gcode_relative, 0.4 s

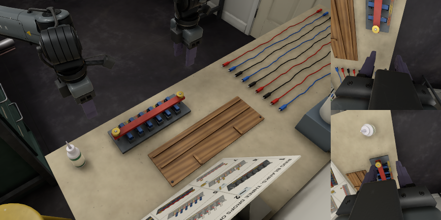R 278 -171 178, 0 0 -100, -100 -10 0, 50. L 227 171 177, 0 0 -100, -99 -12 0, 50. Base. Camera 747 -177 710, -53 28 -80, 47 88 0

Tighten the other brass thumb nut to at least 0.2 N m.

M2
